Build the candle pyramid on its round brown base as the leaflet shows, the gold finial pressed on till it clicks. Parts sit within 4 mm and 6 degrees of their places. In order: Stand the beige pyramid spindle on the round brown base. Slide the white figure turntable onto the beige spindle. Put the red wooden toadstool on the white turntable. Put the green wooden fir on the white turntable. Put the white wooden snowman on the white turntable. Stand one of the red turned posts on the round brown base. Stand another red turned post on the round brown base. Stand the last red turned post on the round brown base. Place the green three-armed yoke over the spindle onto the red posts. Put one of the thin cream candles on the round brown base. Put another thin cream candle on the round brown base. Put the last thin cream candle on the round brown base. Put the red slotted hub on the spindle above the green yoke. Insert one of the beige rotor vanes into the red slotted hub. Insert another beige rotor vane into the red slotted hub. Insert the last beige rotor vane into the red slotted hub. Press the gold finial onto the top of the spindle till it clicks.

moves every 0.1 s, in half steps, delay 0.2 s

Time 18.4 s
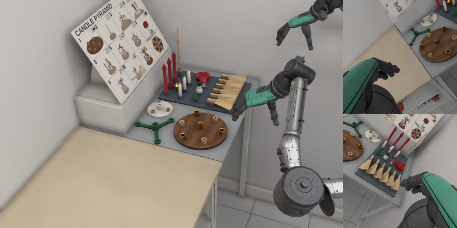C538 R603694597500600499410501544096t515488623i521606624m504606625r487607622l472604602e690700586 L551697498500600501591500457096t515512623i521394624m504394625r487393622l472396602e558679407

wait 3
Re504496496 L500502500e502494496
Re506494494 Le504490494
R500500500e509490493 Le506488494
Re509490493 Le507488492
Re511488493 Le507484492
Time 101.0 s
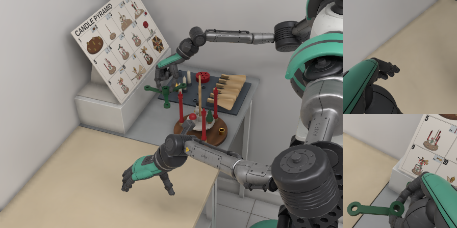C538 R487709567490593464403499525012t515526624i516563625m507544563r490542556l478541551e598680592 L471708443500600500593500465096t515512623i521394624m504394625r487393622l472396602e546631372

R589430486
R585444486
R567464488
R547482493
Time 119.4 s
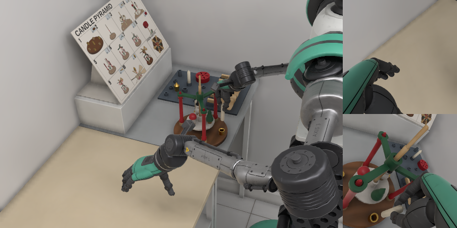C538 R532737553502600501456500590003t515533624i516556626m507545563r490543556l478542551e617697571 L471708442500600500593500465096t515512623i521394624m504394625r487393622l472396602e546631372

R500520500
hold
hold
hold
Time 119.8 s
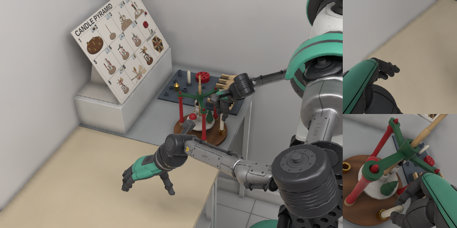C538 R532741552501600501456500590003t515533624i516556626m507545563r490543556l478542551e618697570 L471708443500600500593500465096t515512623i521394624m504394625r487393622l472396602e546631372

R502500502
R502502504
R500502506
R500506506
R500510502
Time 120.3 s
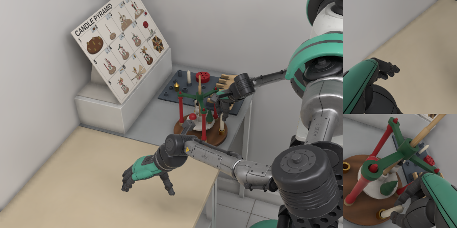C538 R532741553501600501456500590003t515533624i516556626m507545563r490543556l478542551e619697570 L471708443500600500594500465096t515512623i521394624m504394625r487393622l472396602e546631372

R500512500
R500510500
R500510500
R500510500
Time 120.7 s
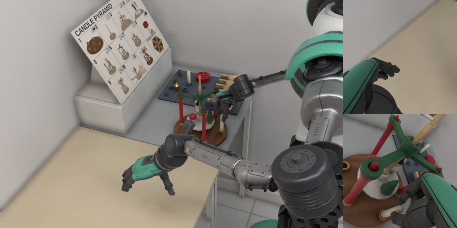C538 R532743554501600501456500590003t515533624i516556626m507545563r490543556l478542551e619697570 L471708443500600500594500465096t515512623i521394624m504394625r487393622l472396602e546631372

R500510500502500498500
R500510500
R500510500
R500508500
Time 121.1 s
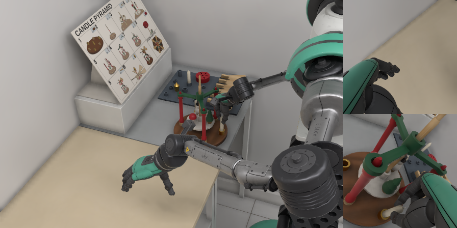C538 R532745554502600502456499590003t515533624i516556626m507545563r490543556l478542551e619697569 L471708443500600500594500465096t515512623i521394624m504394625r487393622l472396602e546631372

hold
hold
Rt501508498i501492498
R500500500t500502500i500498500
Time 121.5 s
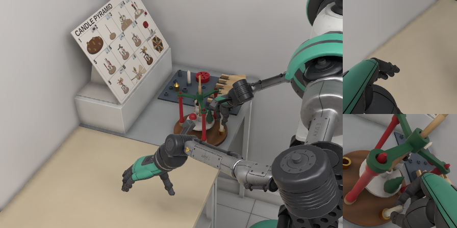C538 R532746553502600502456499590003t515533624i516556626m507545563r490543556l478542551e619697569 L471708443500600500594500465096t515512623i521394624m504394625r487393622l472396602e546631372

Rt500499500i500501500
R500500500t500498500
Ri500502499
R500496500t500498500i499502500
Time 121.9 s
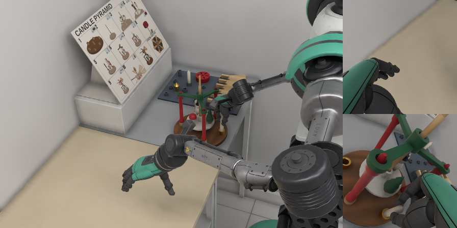C538 R532746553502600502456499590005t515531624i516558626m507545563r490543556l478542551e619697569 L471708443500600500593500465096t515512623i521394624m504394625r487393622l472396602e546631372

R500482500t500494500i499509500m500500502r500499502l500499501
R500466502t500495500i499508500m500497504r500497503l500498505
R500442504t500498500m500499507r500498506l500499504
R500422506m499500504r500499504l501498504e485494515
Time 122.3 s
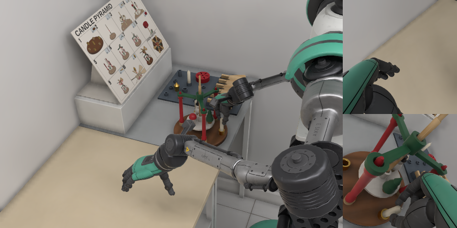C538 R532743554502600502456499590013t515527624i515564626m507544565r490541557l478541552e618697570 L471708443500600500593500465096t515512623i521394624m504394625r487393622l472396602e546631372

R495414516m499500503r500500503l501499504
R490416531500496500500t500499500i500502500m500500502r500500502l501499504
R482426557498494500500m500500502r500500502
R475440580498490498500m500500502r500500502
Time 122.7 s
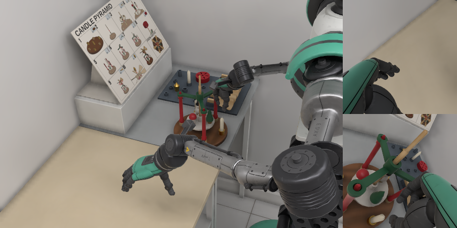C538 R531725557502600502455499589014t515527624i515567626m506543570r490540562l479539558e615695573 L471708443500600500593500465096t515512623i521394624m504394625r487393622l472396602e546631372

R469464602500488498500m500500502r500500502l500500501
R464486618500486500500m500500502r500500502e508464557
R462502624500486502500m500500502r500500502
R464514624500486502500m500500502
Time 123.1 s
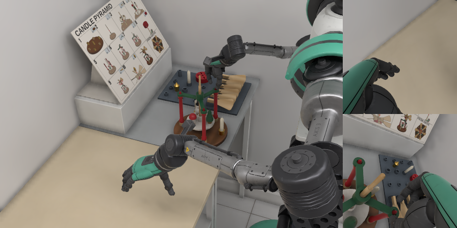C538 R523717582503600500446501584015t515526624i515569626m506543572r490540565l479539559e615690584 L471708443500600500593500465096t515512623i521394624m504394625r487393622l472396602e546631372

R464526620500486502500m500501502
R462532620500486502500
R464540618500486502500
R466548616502488502500
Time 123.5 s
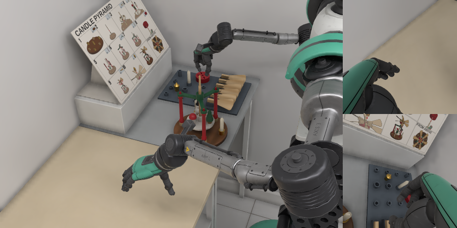C538 R516722605503600500439502579016t515526624i515569626m507543574r490540566l479539559e615683591 L471708443500600500594500465096t515512623i521394624m504394625r487393622l472396602e546631372

R466554614502488502500
R467554608500488502500
R472550592500490502500
R479544571502492502500
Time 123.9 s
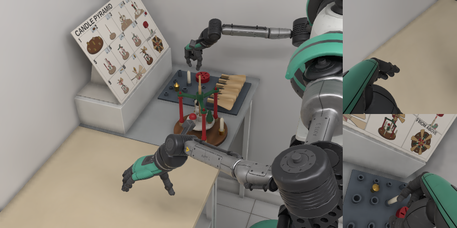C538 R509733629503600499431503573016t515526624i515569626m507544574r490540566l479539559e608680594 L471708443500600500594500465096t515512623i521394624m504394625r487393622l472396602e546631372

R487538539
R495532514502498502500
R500522502
hold
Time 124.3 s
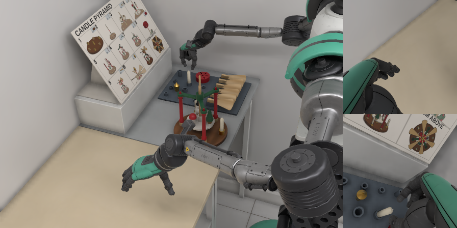C538 R506741640502600499428502570016t515526624i515569626m507544574r490540566l479539559e601679594 L471708443500600500594500465096t515512623i521394624m504394625r487393622l472396602e546631372

hold
hold
R500512498
R498524496502498500500
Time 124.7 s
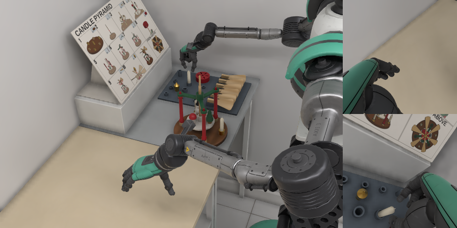C538 R506742640502600499428502570016t515526624i515569626m507544574r490540566l479539559e601679593 L471708443500600500594500465096t515512623i521394624m504394625r487393622l472396602e546631372

R498528498
R500526500t500503500i500496500
R500518500i500496499
R500508500t501507498i501492498m500500498r500500499l500500499
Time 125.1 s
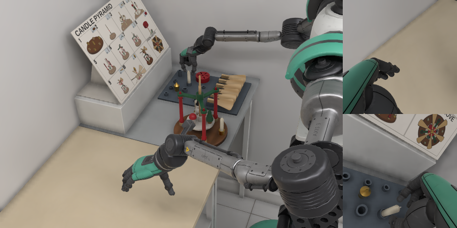C538 R505747639502600500428501569015t515526624i515568626m507544574r490540566l479539559e600681592 L471708443500600500593500465096t515512623i521394624m504394625r487393622l472396602e546631372

R500504500t500504500i500495500m499500500r499500500l501500500
R500504500t500503500l500500501
Ri500498501m500500501r500500501l500500501
Rt500503500i501495500
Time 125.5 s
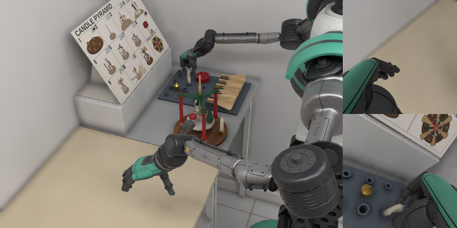C538 R505749639502600500428501569007t515531624i515562625m506544574r490540566l479539559e599681591 L471708443500600500593500465096t515512623i521394624m504394625r487393622l472396602e546631372

Rt500504500i501494500
Rt500504500i501494500
Rt500502500i500497499
Rt501506498i501493497m500500498r500500498l500500498
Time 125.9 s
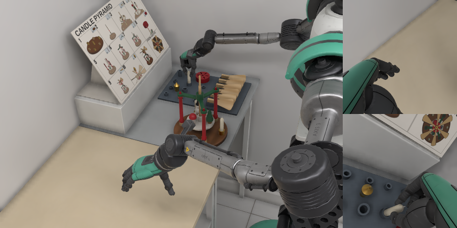C538 R505749639502600500428501569003t515533625i516559626m506544574r490540566l479539560e599681591 L471708443500600500593500465096t515512623i521394624m504394625r487393622l472396602e546631372

R500498500t501511496i501490495m500500497r500500497l501500497
R500486500t501512496i502490496m500500497
R500470498t501512496i502489496m500500497r500500497l501501497
R499450490m500500497r500500497e517490517
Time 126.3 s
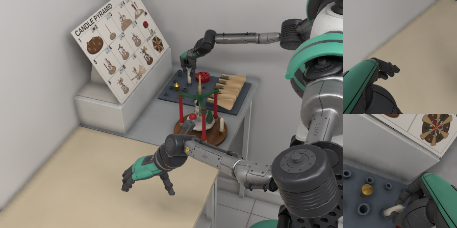C538 R505748639502600500428501569002t515534624i516558625m506544572r490540564l479539557e600681592 L471708443500600500593500465096t515512623i521394624m504394625r487393622l472396602e546631372

R498436476500496500500m500500497l501500498
R495430450500492500500t501511497m500500497r500500497l500500498
R493426425498488500500
R490422411498484500500m500500497r500501497l500500498
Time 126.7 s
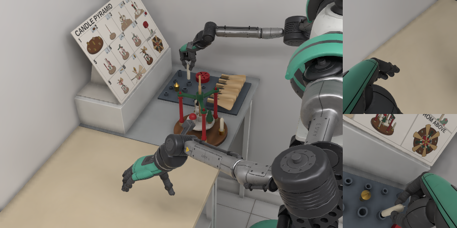C538 R505735634501600501426500567002t515534624i516558625m507544568r490540561l479539555e604679595 L471708443500600500594500465096t515512623i521394624m504394625r487393622l472396602e546631372

R488420407500484498500
R488420405500484498500m500500497r500501498l500501498
R488422403498482500500
R489428397498482500500
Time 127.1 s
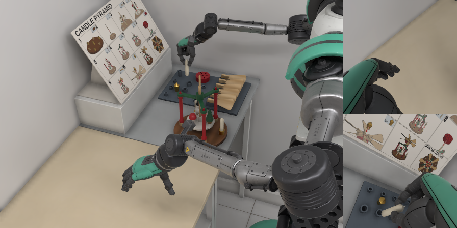C538 R502718614501600501419500558002t515534624i516558625m507544565r490541558l479540553e607678596 L471708443500600500594500465096t515512623i521394624m504394625r487393622l472396602e546631372

R487438391498482498500m500501498r499501499l500501499
R486452385498480498500
R486464381498480500500e463506482
R486478377500480500500r500501499e461508477
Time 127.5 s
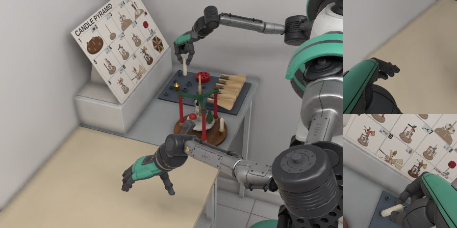C538 R499704588501600501411500545003t515534624i516558625m507545563r490542557l478541551e601679594 L471708443500600500594500465096t515512623i521394624m504394625r487393622l472396602e546631372

R486494377500478500500
R486516381498478500500
R487538389498482500500
R490560413500486500500
